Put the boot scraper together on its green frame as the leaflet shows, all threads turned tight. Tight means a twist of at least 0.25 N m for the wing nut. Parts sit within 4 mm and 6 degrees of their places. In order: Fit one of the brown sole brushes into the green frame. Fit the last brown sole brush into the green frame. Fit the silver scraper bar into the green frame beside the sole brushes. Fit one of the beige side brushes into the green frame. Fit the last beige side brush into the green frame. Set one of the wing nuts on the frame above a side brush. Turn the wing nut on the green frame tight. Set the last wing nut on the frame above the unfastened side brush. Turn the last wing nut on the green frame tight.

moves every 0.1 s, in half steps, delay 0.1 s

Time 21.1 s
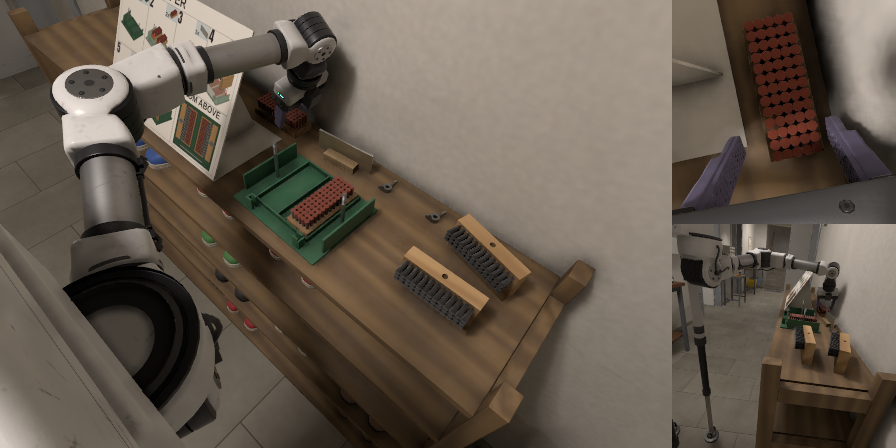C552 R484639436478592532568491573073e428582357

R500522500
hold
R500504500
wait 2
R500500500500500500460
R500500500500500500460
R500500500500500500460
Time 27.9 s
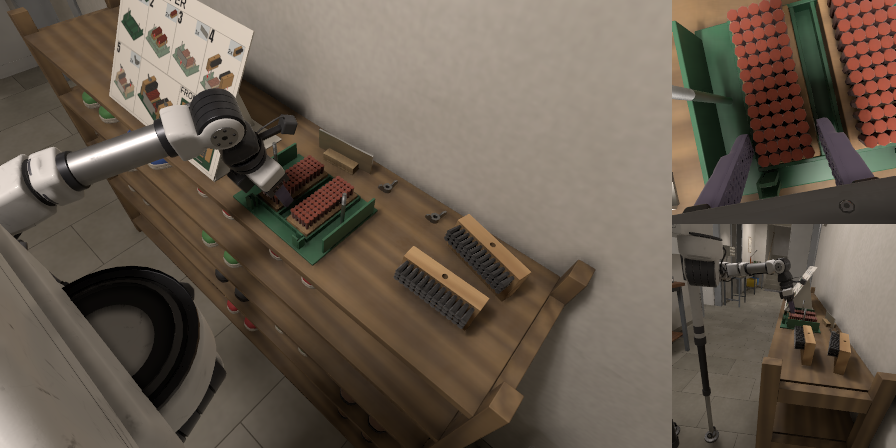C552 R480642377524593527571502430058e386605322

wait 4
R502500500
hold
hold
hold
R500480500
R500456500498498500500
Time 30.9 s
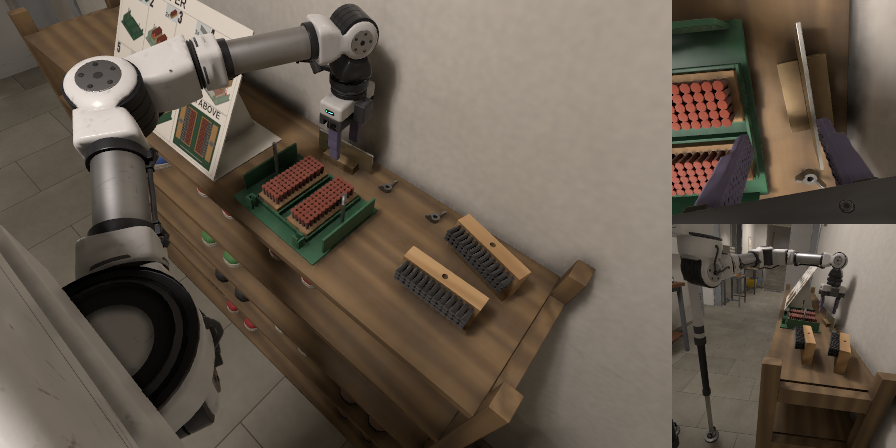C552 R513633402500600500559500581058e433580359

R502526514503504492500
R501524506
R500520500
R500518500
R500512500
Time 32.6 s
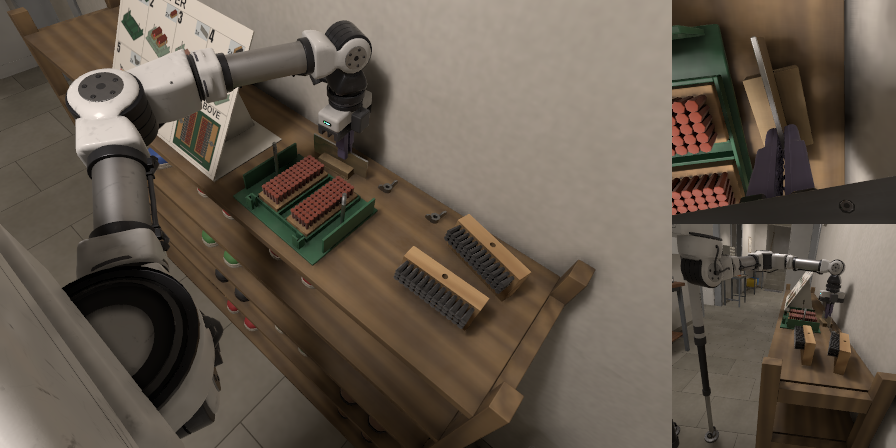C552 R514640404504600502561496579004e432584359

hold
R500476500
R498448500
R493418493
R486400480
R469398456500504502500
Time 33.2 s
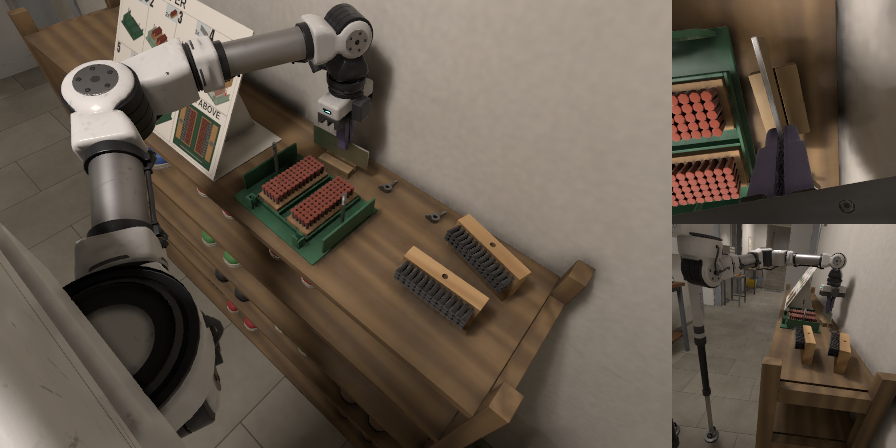C552 R513631404504600502561496579004e432580358

R450408429498506502500
R433430409498508502500
R426456398498508502500
R422496394498510502500
R422528396496508501500
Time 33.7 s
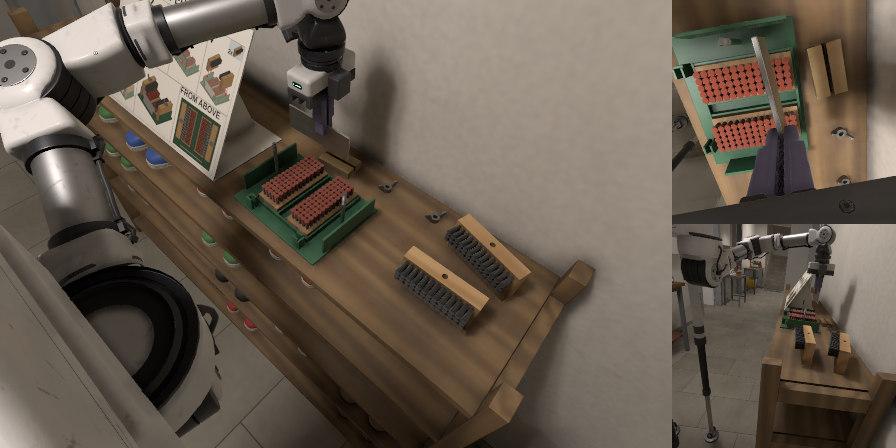C552 R500611385503600501565497576004e417570348

R429550405496508500500
R440558418496506500500
R457550440498504500500
R471536460498504502500
R484518480
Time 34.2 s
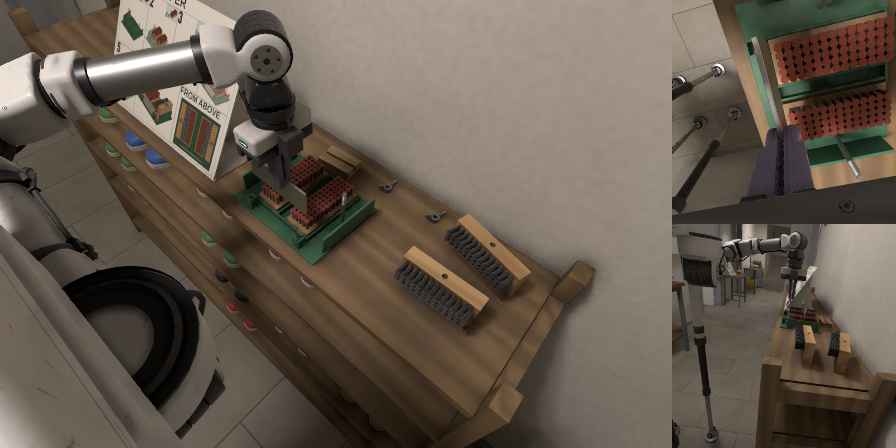C552 R484622363503600499569499572004e398577334

hold
R500500500
hold
R500502500
R500512500504500502500
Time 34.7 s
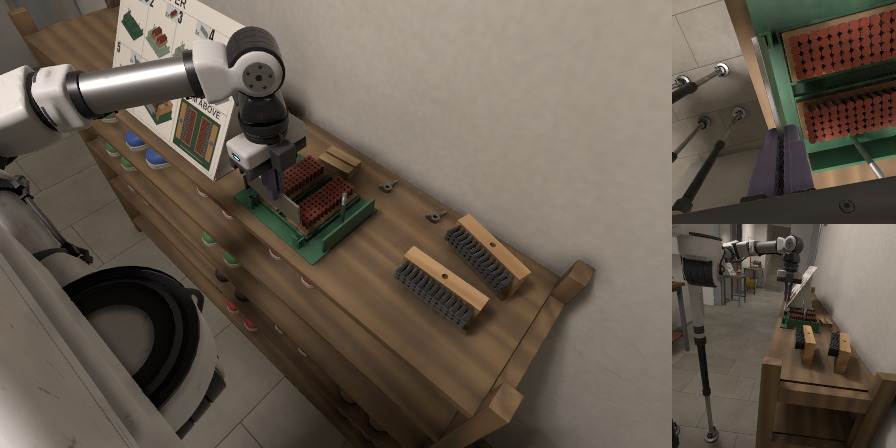C552 R482625360502600498570500571003e396578332

R498524500507500507500
R500530500507500507500
R500528500
R500524500
R500520498
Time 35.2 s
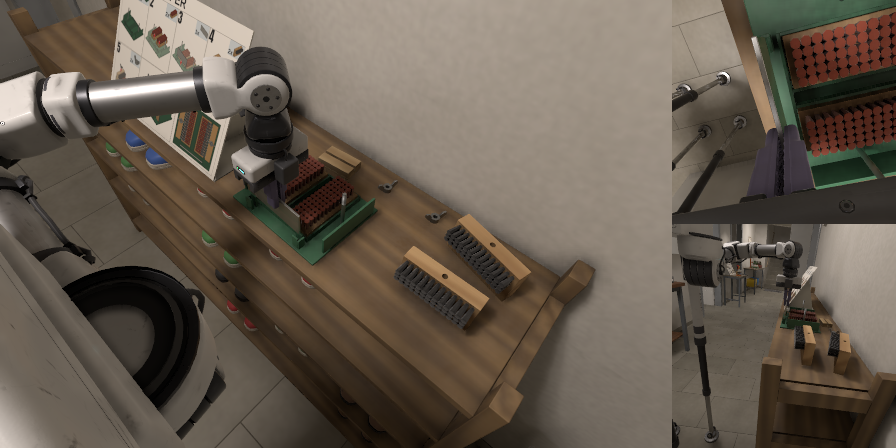C552 R482630360498600502570500571003e396579333

R502514496
R502508496
R502510498498500498500
R500516500496500498500
R500522502495500495500
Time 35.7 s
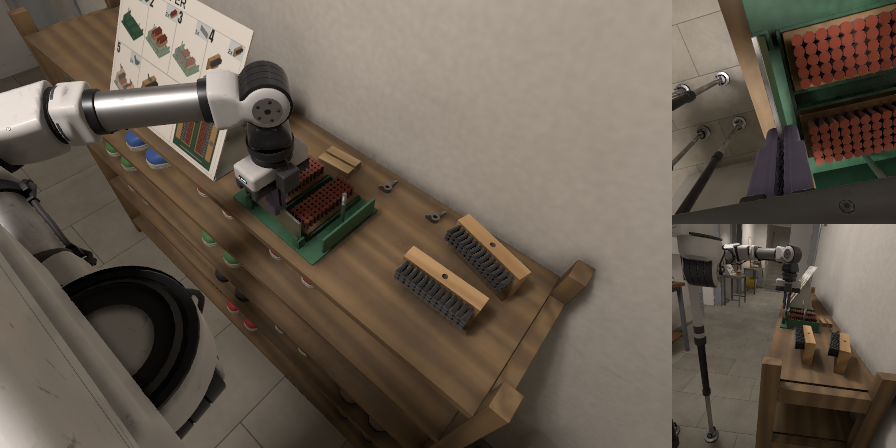C552 R482634360499600502570500572004e396581333

R500522502495500493500
R500518502
R500512502
R500506500
hold
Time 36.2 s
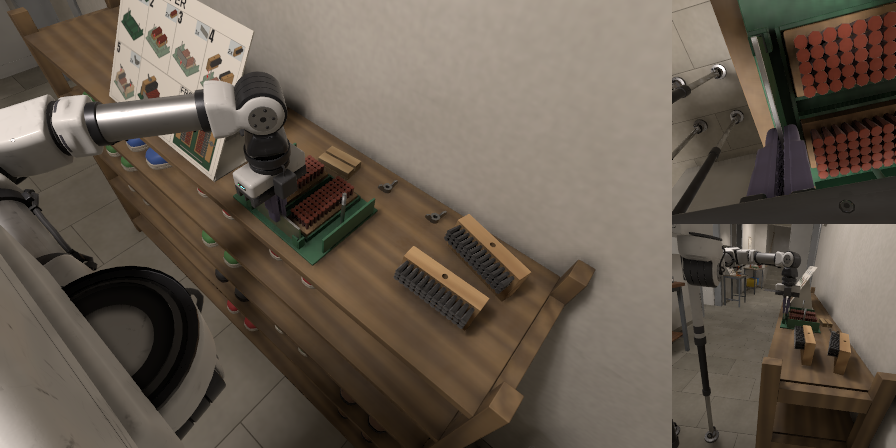C552 R482639360502600499570500572004e395585333

hold
hold
R500502500500500500511
hold
hold
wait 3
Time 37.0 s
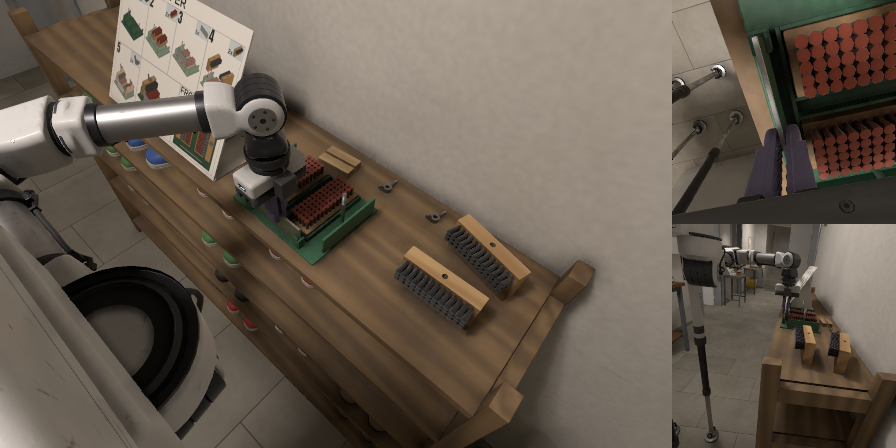C552 R482640360502600499570499572013e394585333

hold
hold
R500474500500500500540
R502446500500500500540
R517422492500500500540
R541418481500500500538
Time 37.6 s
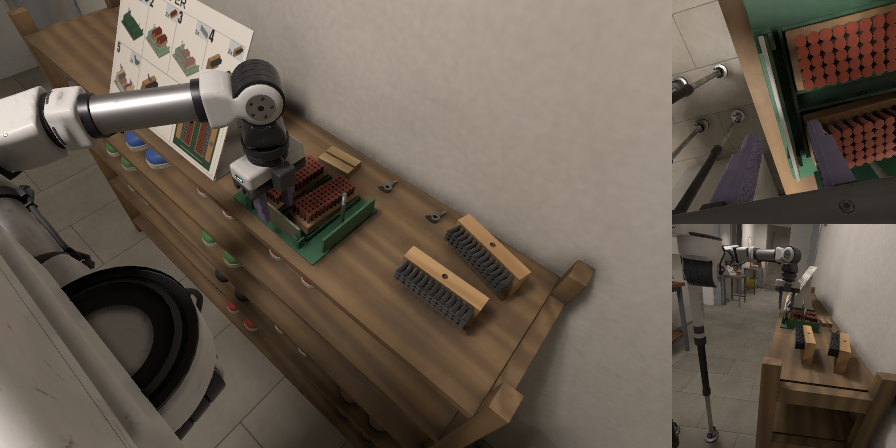C552 R482632360502600499570500572049e395583332

R579440461
R606468442500498502500
R619488430
R624494428
R624498428500498500500e627480566
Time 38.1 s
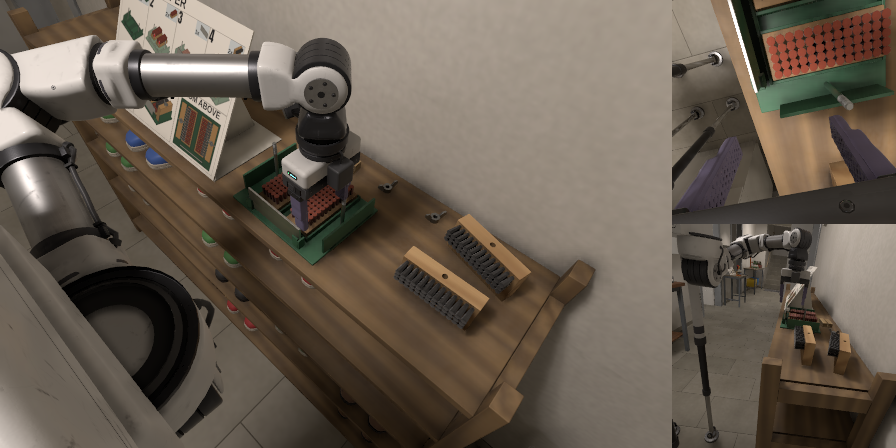C552 R505622348501600499569500572080e411570344

R624498428e640492561
R624498429500498500500e647500552
R621500430e652510541
R613506435e642508525
R600516444500498500500e624502511
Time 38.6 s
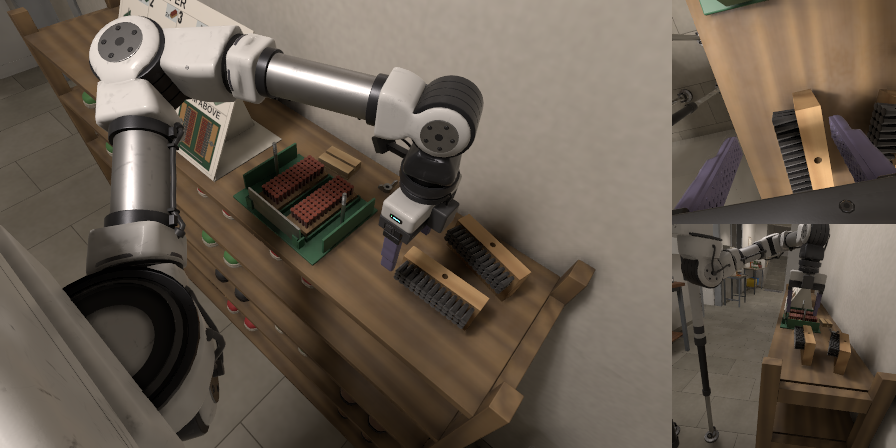C552 R537621330500600500568500573080e447567359

R569526460e584498502
R539532477e548504500
R515522492e516506502
R504508499500500498500e506506501
hold
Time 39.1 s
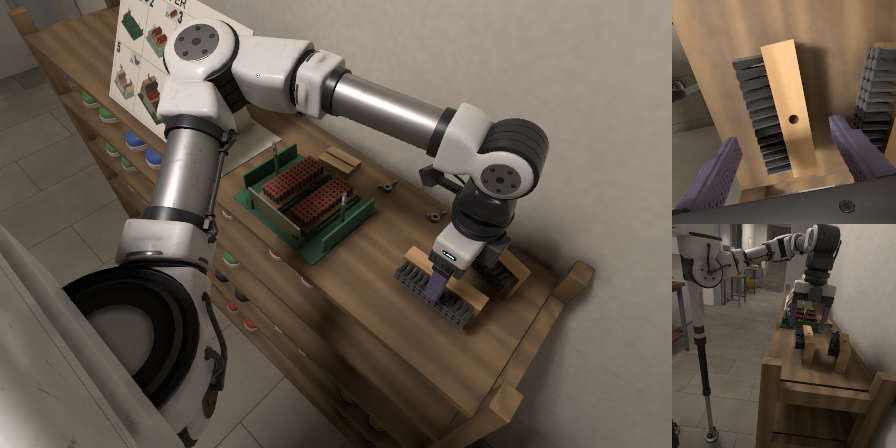C552 R550627323500600500567500574080e467568361

R500500500
R500504502
R494516501500502500500
R490530501
R492538501
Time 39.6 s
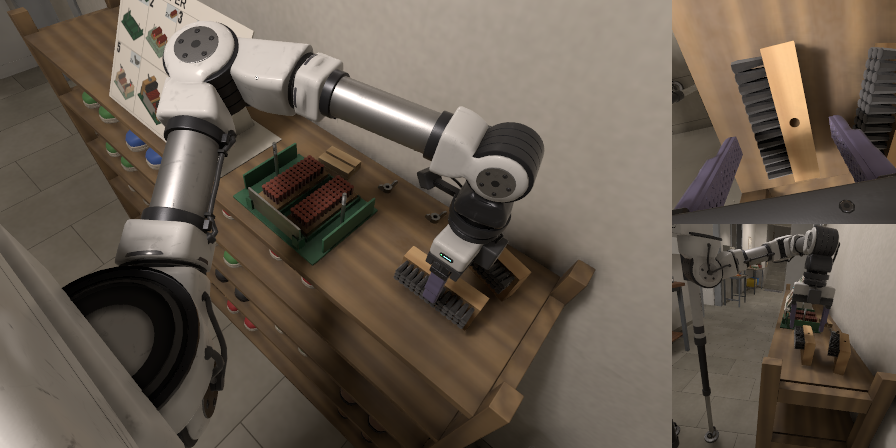C552 R549629323500600500568500573080e467569361

R496540501
R498538500
R500532500
R500520498
hold
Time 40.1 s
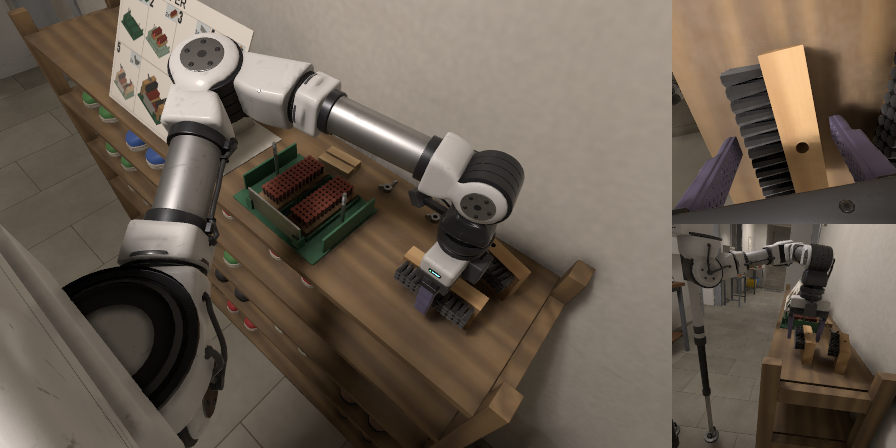C552 R548638323500600500568500573080e466573362

R500500500
hold
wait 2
R500500500500502500460
R500500500500502500460
R500500500500500500460
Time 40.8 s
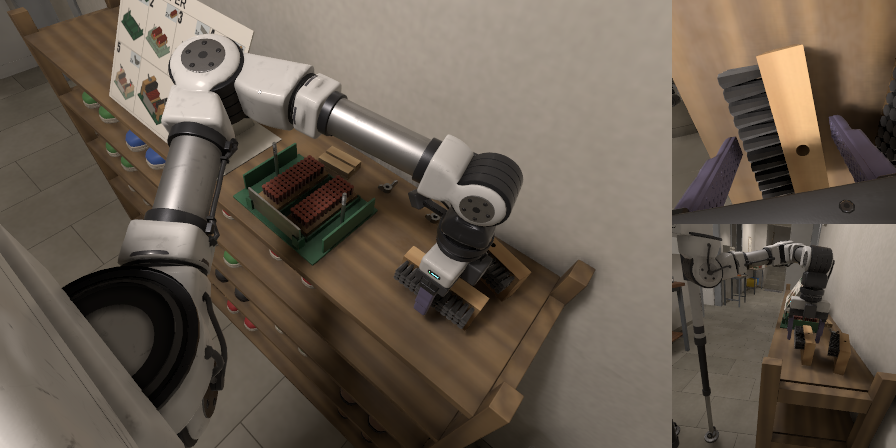C552 R548638323500600500569500573080e466573362

hold
hold
R500500500500500500460
R500500500500500500460
R500500500500500500490
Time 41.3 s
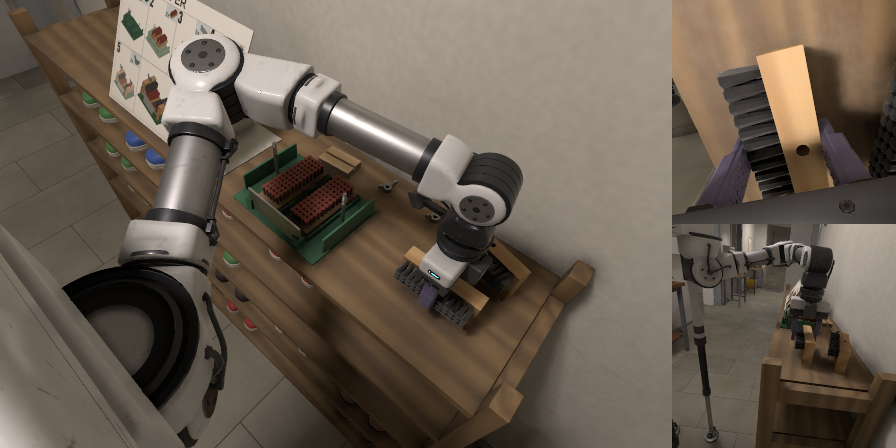C552 R548638323500600500568499573056e466573362

R500500500500500500490
R500500500500500500490
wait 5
R500474500
R498446504500498500500
R486416514500488500500
R472402531500476500500
R451406556500456500500e428484493
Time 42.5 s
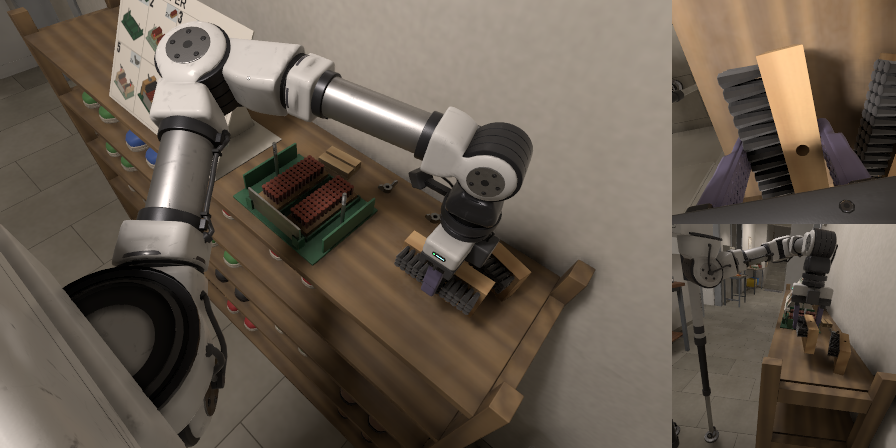C552 R547626325500600500564500577056e464569361

R432422580500440500500e410500493
R418442597500428500500e393498485
R411454604500422502500
R406468605500418502500
R406480607502418500500
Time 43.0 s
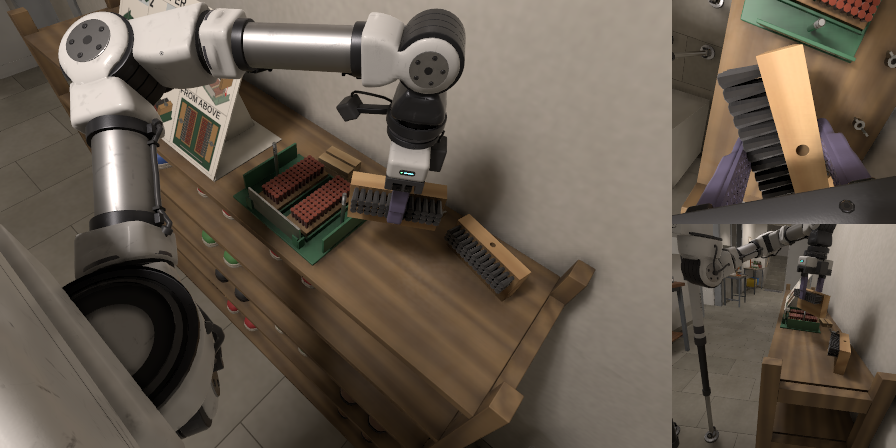C552 R527609347500600500512500599056e440566357

R406490609502420500500
R406498609500422500500
R411504604500426500500
R420506593500432500500
R441506571502448502500
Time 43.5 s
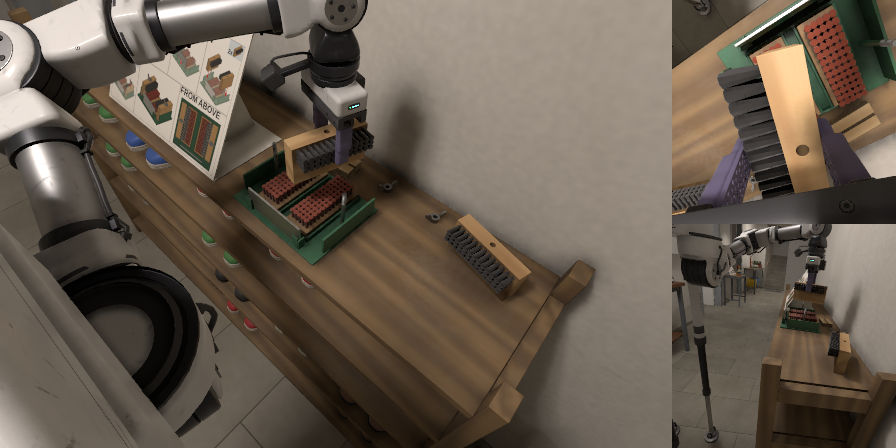C552 R503608373501600500445500584056e419564346

R460506547502466502500
R481504524502484500500
R493500507500494500500
hold
hold
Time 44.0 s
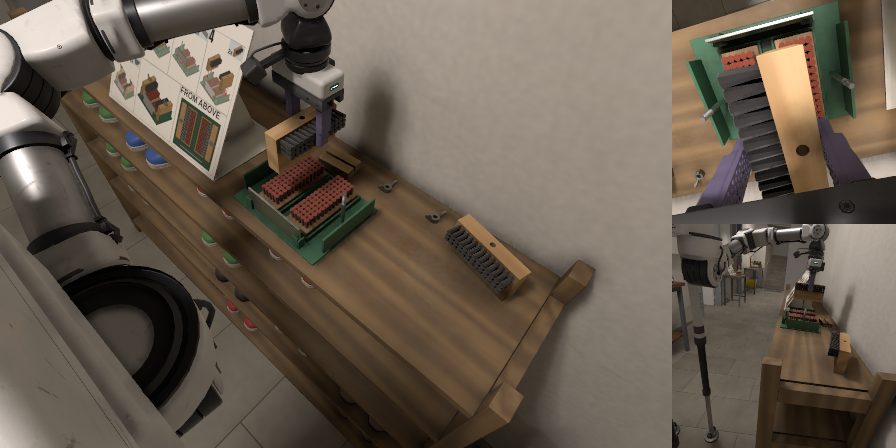C552 R496609382500600501428499570056e414564343

hold
hold
R482500514
R462500528
R443502541502500500500
R436504545
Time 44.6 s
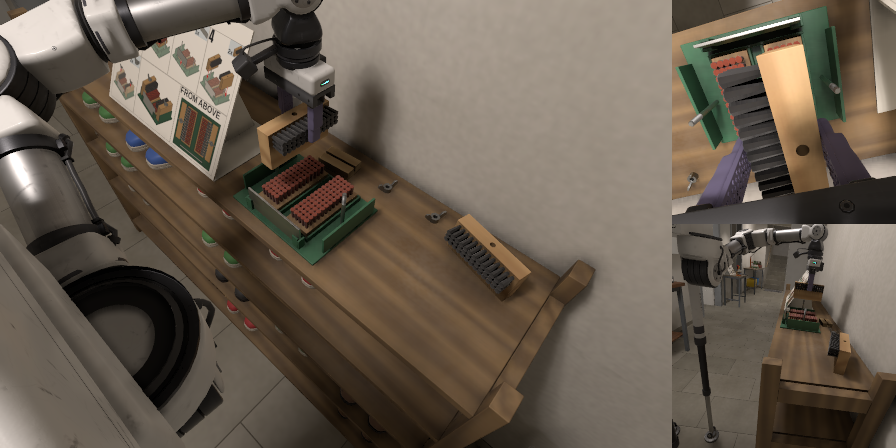C552 R491609385500600501429499570056e413565343

R449510536
R469516522
R487516510
R494514503
R498512500
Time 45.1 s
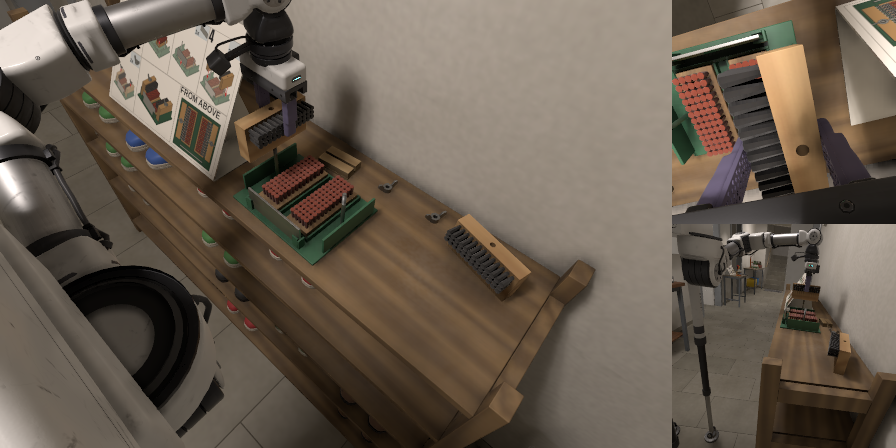C552 R482613392500600502429499570056e408568340

R500512500
hold
hold
hold
R500520498
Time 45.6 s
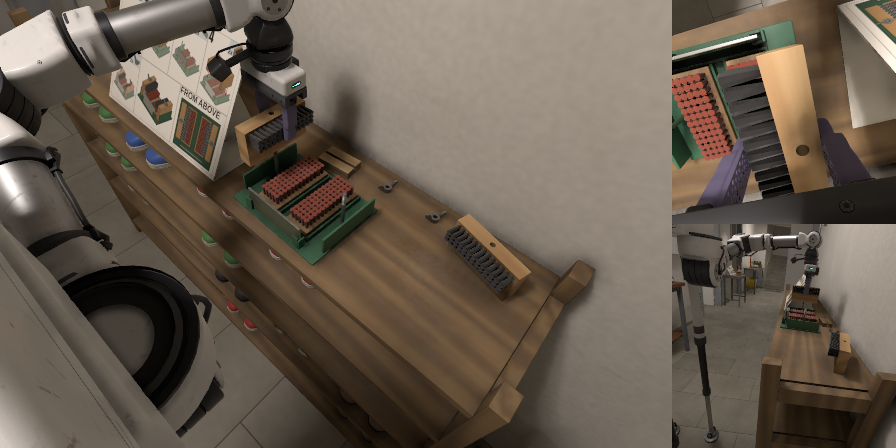C552 R481615392499600502429499570056e407569340

R500542500
R500556500
R500556500
R500554498
R500552500
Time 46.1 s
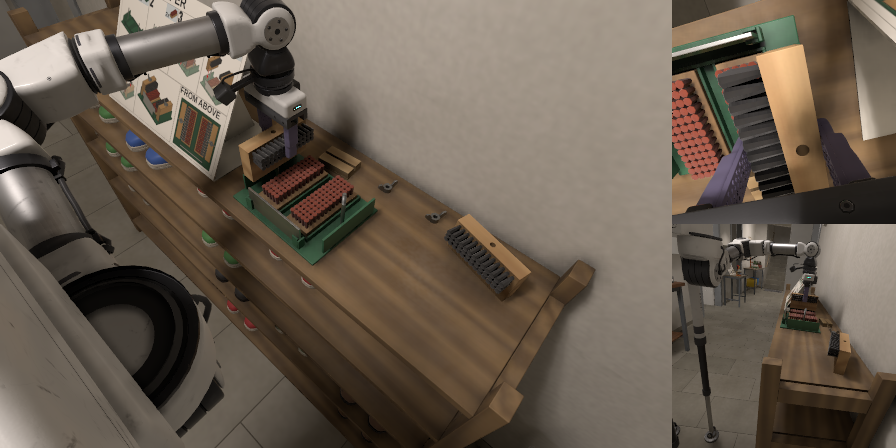C552 R481627392499600501429499570056e406574341

R500546500
R500540500
R500522498
R500508500
hold
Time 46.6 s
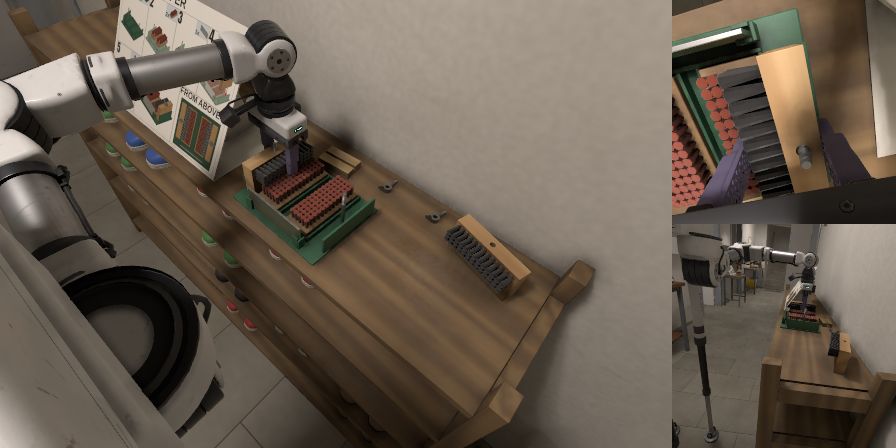C552 R481636392499600502429498570056e405579342

hold
R500500500
hold
hold
hold
R500498500
hold
hold
hold
R500500500500500500518
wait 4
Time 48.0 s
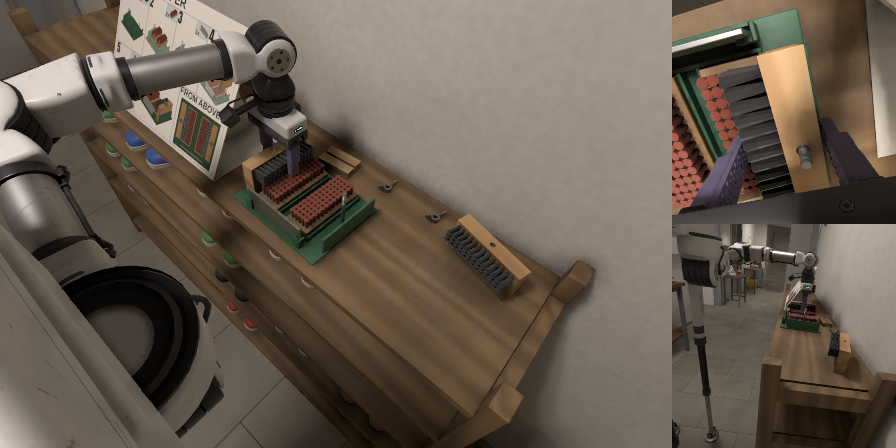C552 R481636392500600502429499570070e405579342

hold
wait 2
R500478500
R502452500500502500500
R513426494500510500500
R532420482498520500500
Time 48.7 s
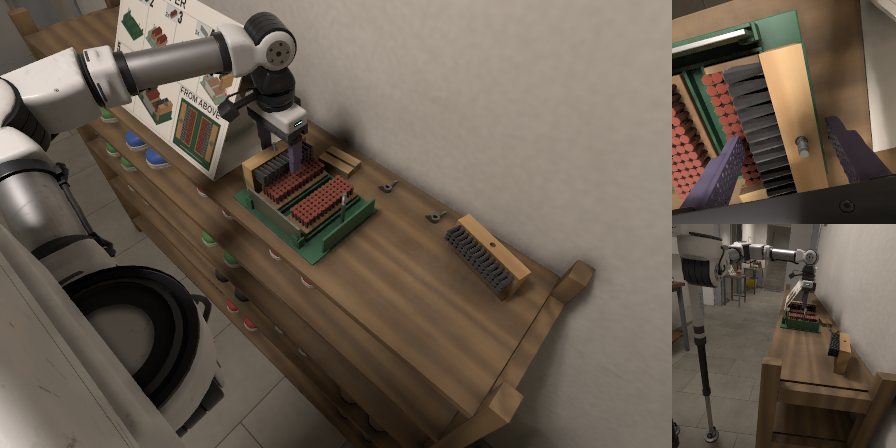C552 R481631392500600502429499570074e405576342

R567442460498538500500
R598474441500556500500
R617498430500568502500
R622504428500570502500
R620504426498570500500
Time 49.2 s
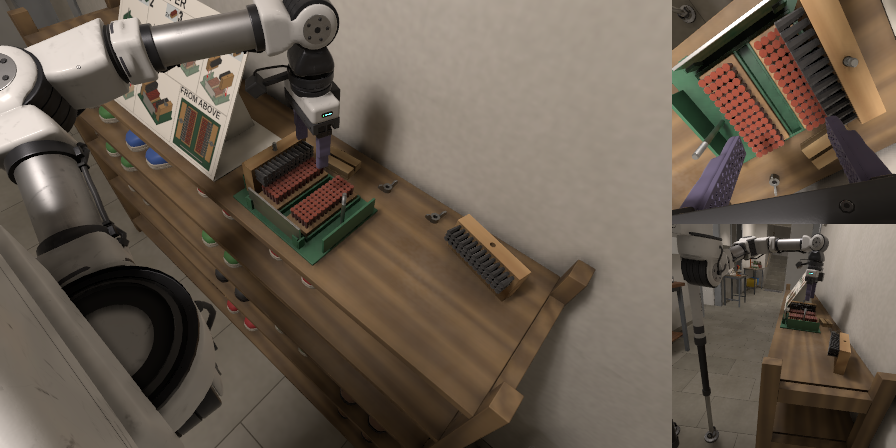C552 R500620381499600501460499592074e416571348

R620502428498568498500
R620502428500568498500
R620504428500570500500
R620506428500570500500
R620504428498568500500
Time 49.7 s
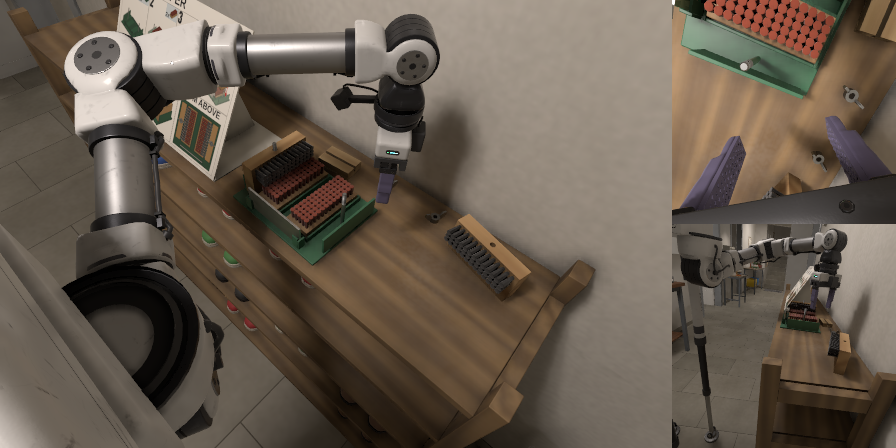C552 R531621363500600501521499598074e441572359

R618504428498568500500
R615506430500568498500
R609512435500562498500
R594520443500554498500
R565530462500538500500
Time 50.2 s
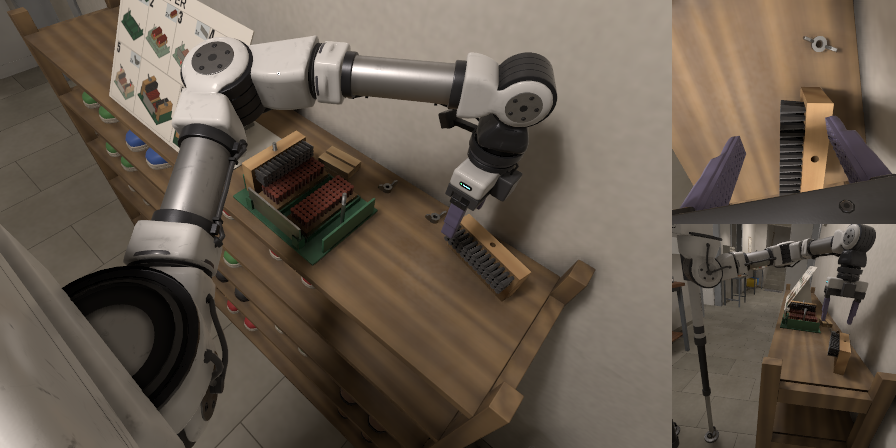C552 R562622346500600500573500569074e473575362

R535532480500522500500
R513520494
R504508499
hold
hold
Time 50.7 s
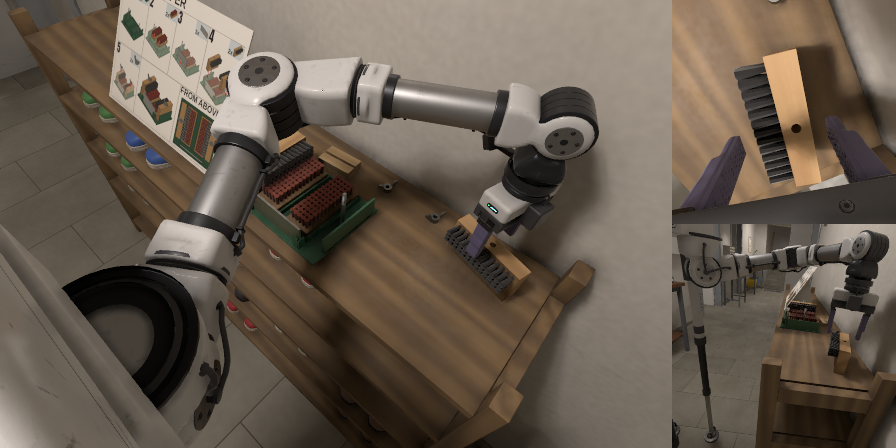C552 R571628340500600500585500553074e483578361

R499514496498500498506
R497528494
R497538496
R500536498
R500532500
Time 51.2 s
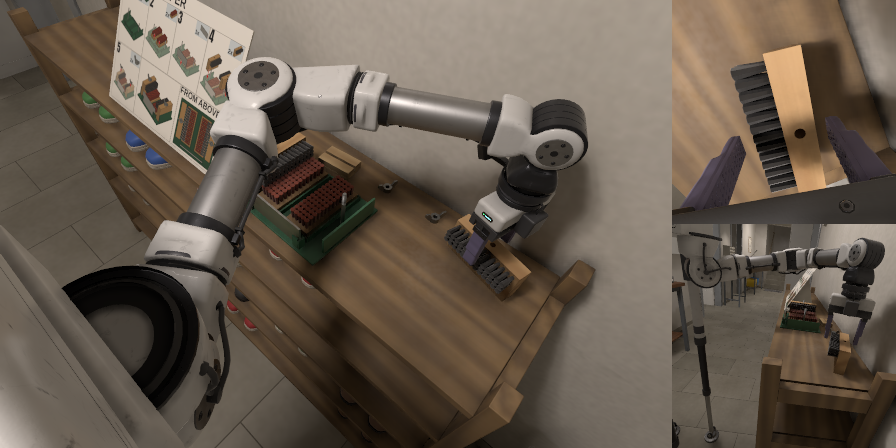C552 R571632339500600500585500553074e482580362

R500528500
R500516500
R500506500
hold
hold
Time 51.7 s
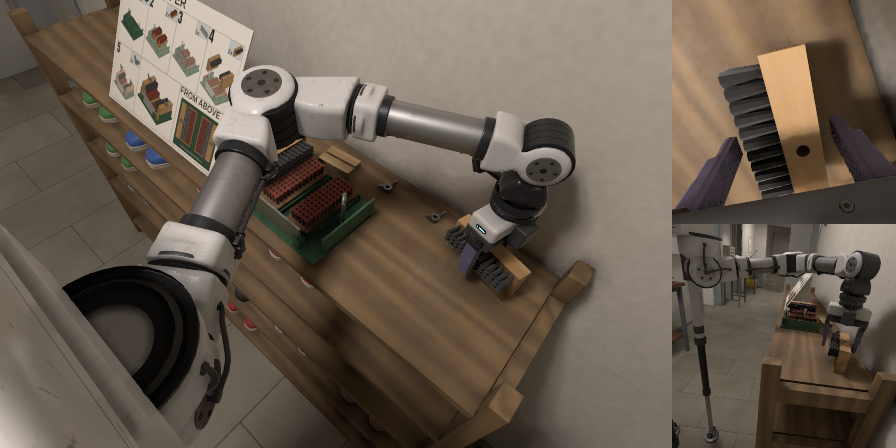C552 R571638339501600500584500554080e482583363

hold
hold
R500500500500502500460
R500500500500502500460
R500500500500500500460
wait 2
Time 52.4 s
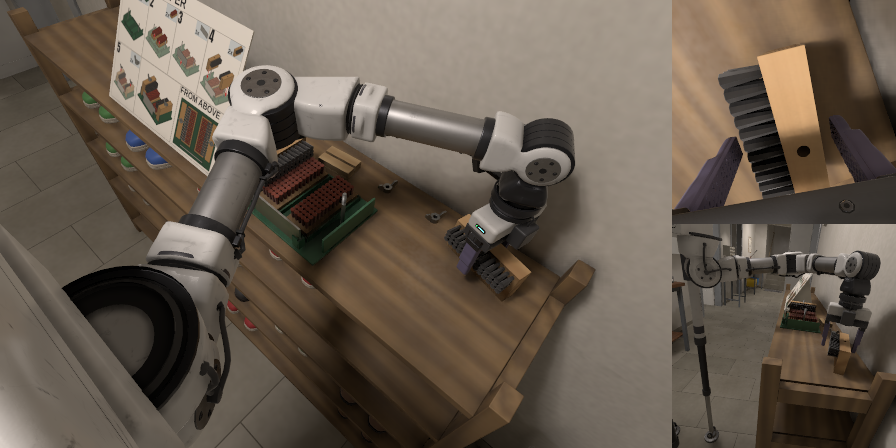C552 R571638339501600500585500553076e482583363

R500500500500500500460
R500500500500500500460
R500500500500500500490
R500500500500500500490
R500500500500500500490
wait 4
R500478500
R498454502500502500500
R485426504500510500500
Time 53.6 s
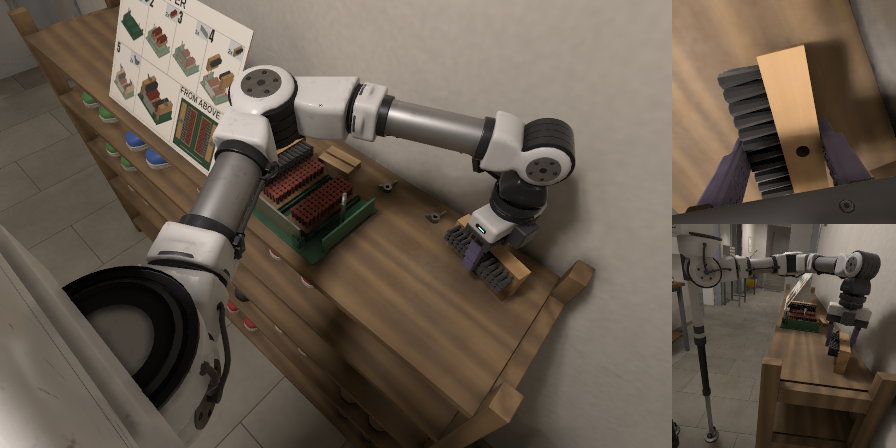C552 R571637339500600499585500553056e482583363

R467414508500524500500
R438420515500546500500
R411438521500566500500
R392456527500578500500e394490507
R383466530500584500500e385492502
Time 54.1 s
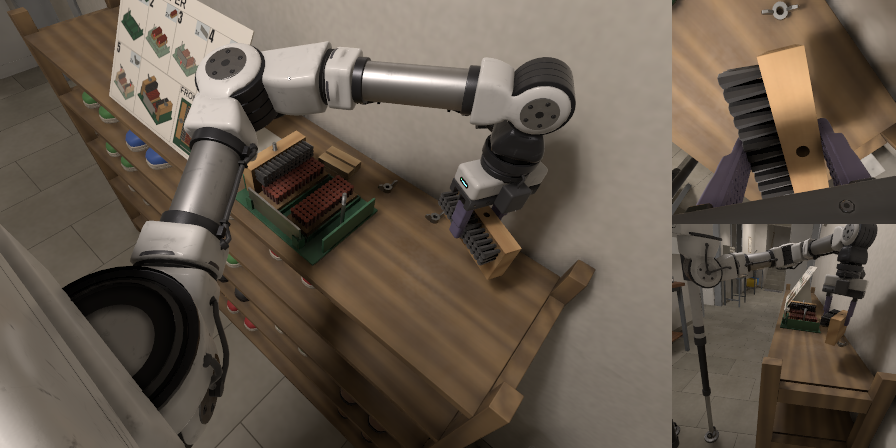C552 R559619342500600499597500525056e471576363

R381472530500586500500e378484491
R382474528500586502500e381486483
R392476527500580502500e390480474
R407478523500570500500e406490474
R429484518498552500500e428492477
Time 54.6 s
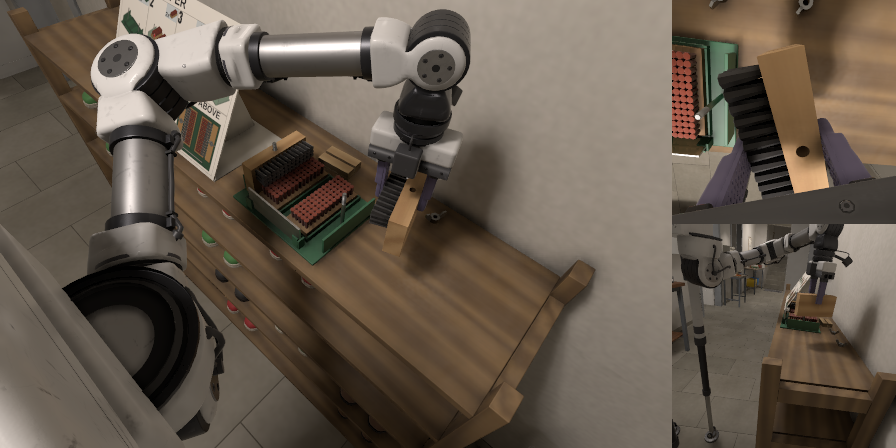C552 R530612349500600499588500453056e442573360

R450490512498536502500e450488480
R475494507500518502500e474482485
hold
hold
hold
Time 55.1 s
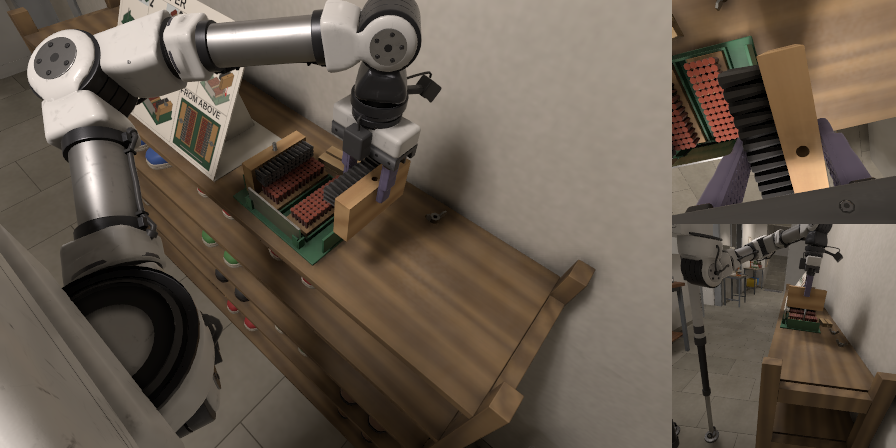C552 R519609351499600499572500431056e430570355

R488500517
R476500535
R463502554500500500500
R458504561e462496481
R466510548e465478476
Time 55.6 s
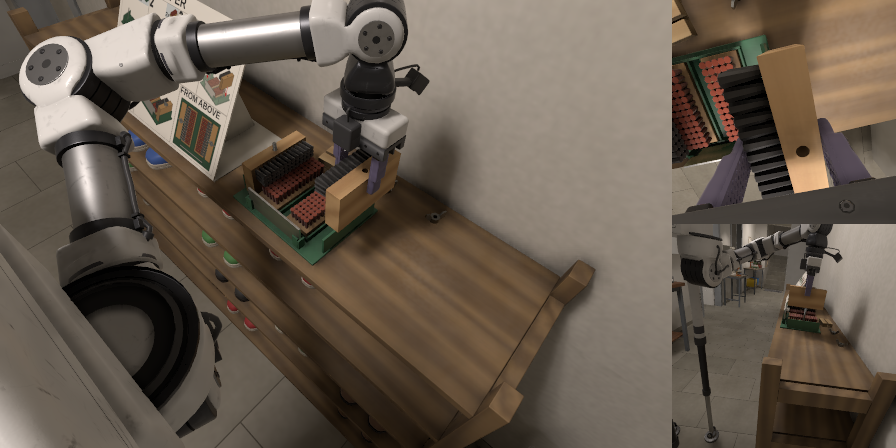C552 R514610357499600499572500431056e427572354

R478514530502500500500e480484483
R492516513e493498495
R500514504e498502500
R500512500e500504502
R498510500
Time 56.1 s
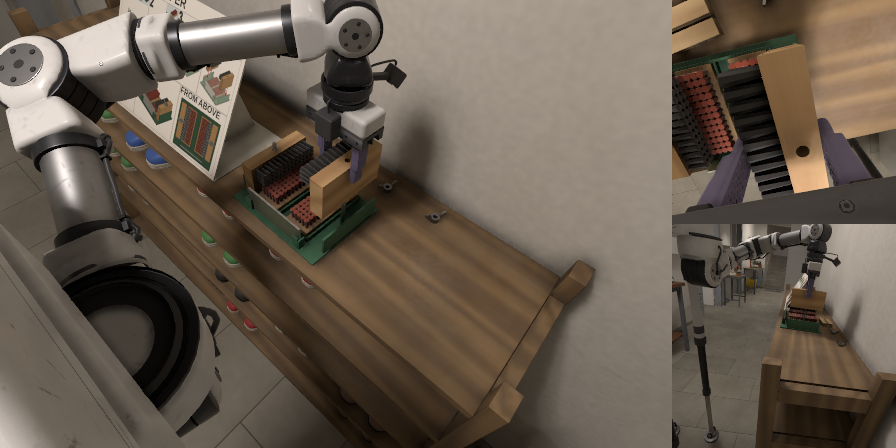C552 R509613365498600499572501430056e422570351

R500508500
hold
hold
hold
R500518500
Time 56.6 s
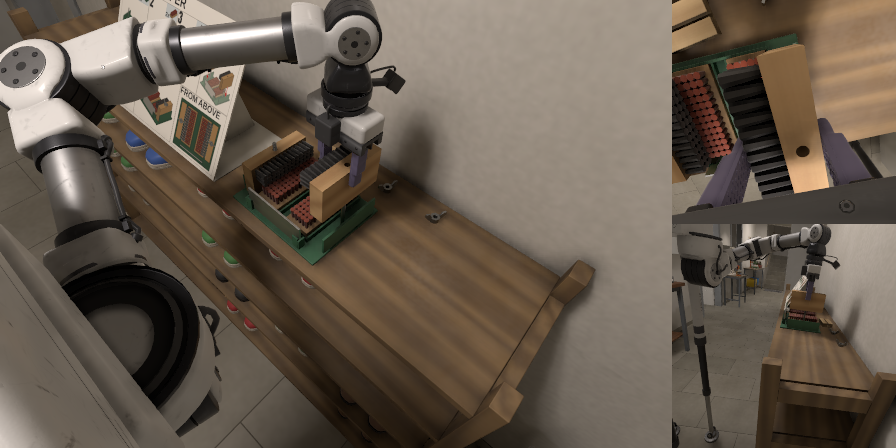C552 R509615365498600499572501431056e421571351

R500540500
R500556500
R498556500
R500554500
R500550500
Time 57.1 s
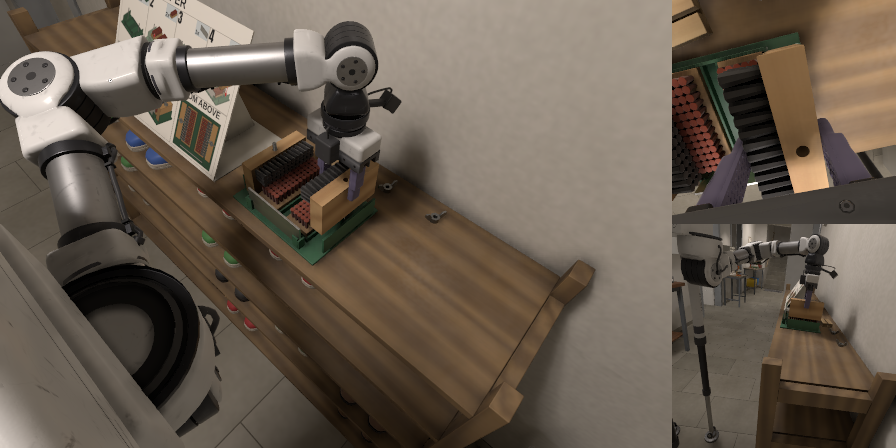C552 R509625365498600499572501431056e420576352

R500546500
R500540500
R500524498
hold
R500500500
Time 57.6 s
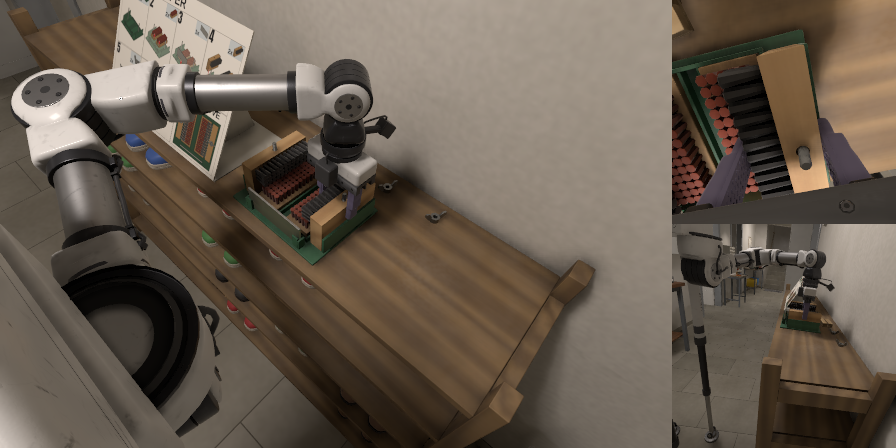C552 R509636365498600499572501431056e420582353

hold
R500500500500500500518
hold
hold
hold
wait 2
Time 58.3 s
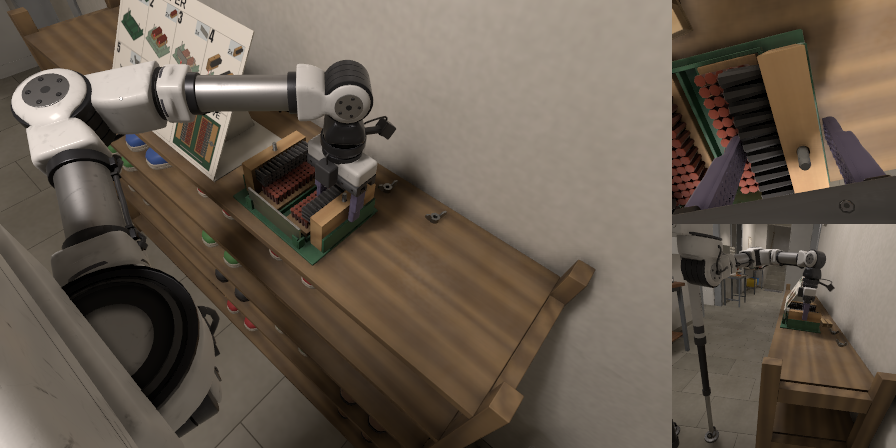C552 R509636365498600499572501430074e420582353

hold
hold
R500474502
R504446502
R522424501500506498500
R548424502503514494500
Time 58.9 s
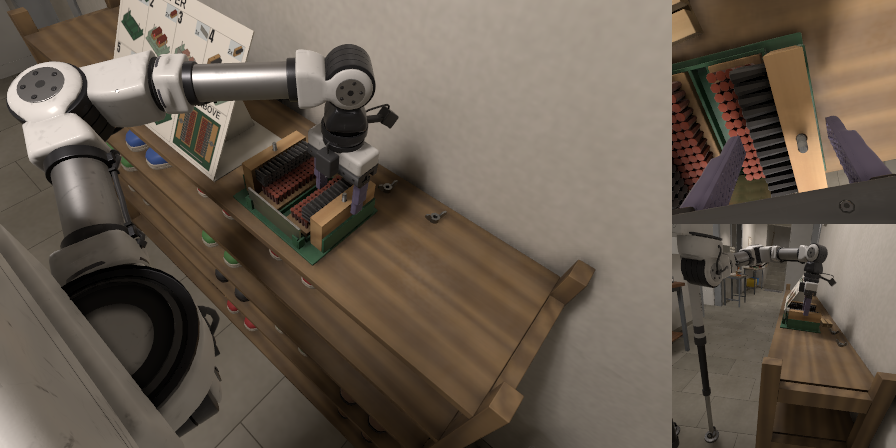C552 R510629365499600499572501430074e420579353

R590460505506528487500
R626504507506540483500
R644536508508546481500
R644548508510546481500
R629558504512542483500
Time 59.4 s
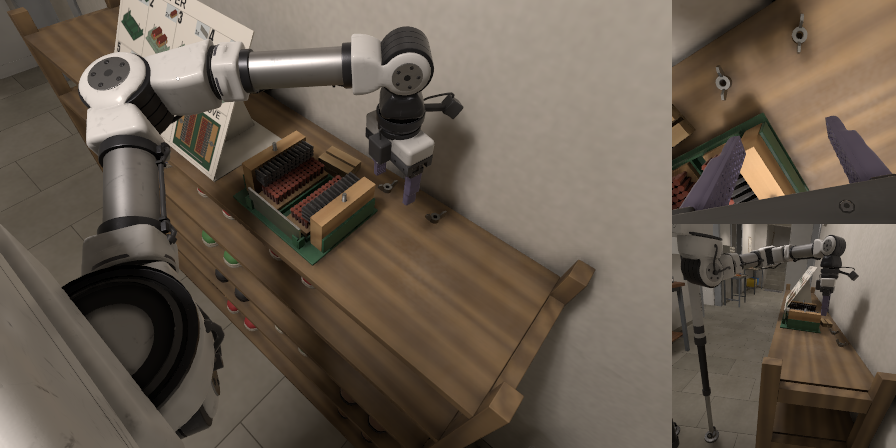C552 R537625367511599503548497412074e438579360

R608564503512536485500
R572564503509524489500
R536554500505512495500
R512532499
R502512500500502498500
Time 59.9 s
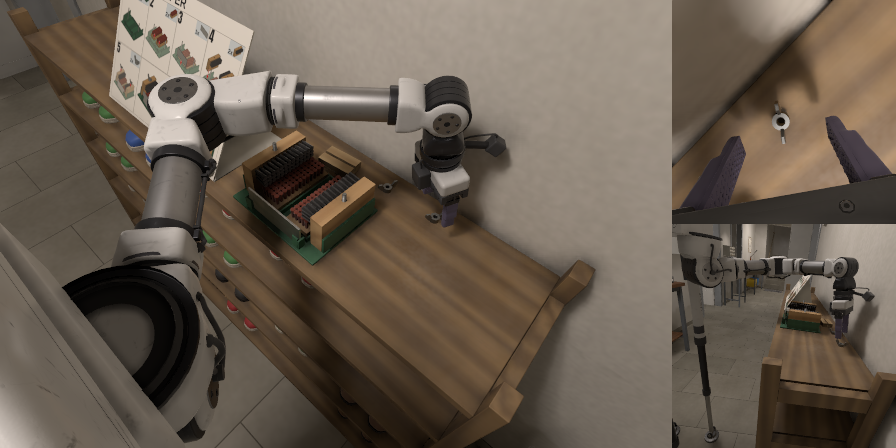C552 R557639368520598506526501404074e454589365

hold
hold
R503514506502502500462
R507528511502506500500
R507532507
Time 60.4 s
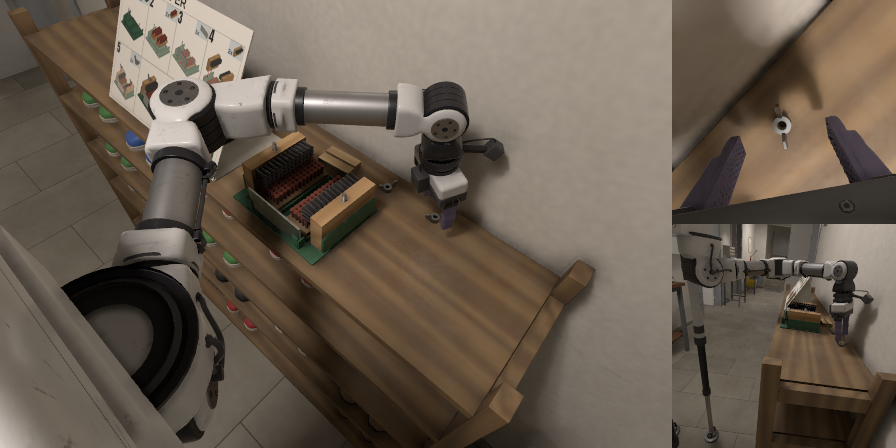C552 R557642369521598507525501403074e454590365

R502528502
R500524500
R500524500
hold
R500506500
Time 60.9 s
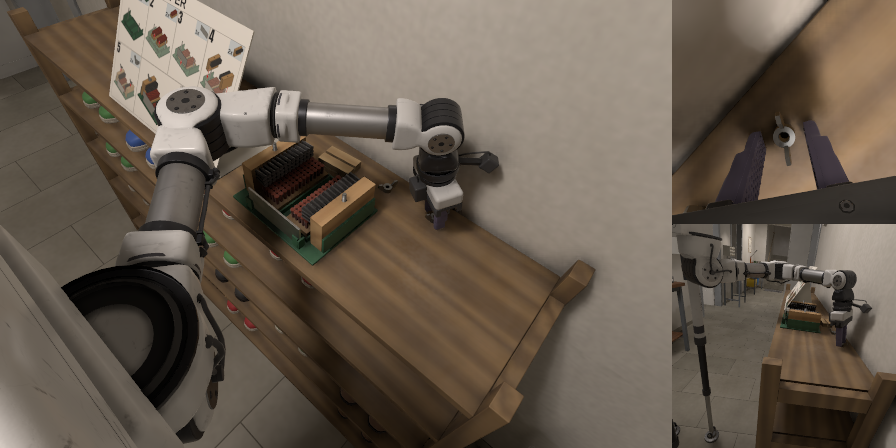C552 R558649369521598506523501403036e454594365

hold
hold
R500500500500500500464
hold
hold
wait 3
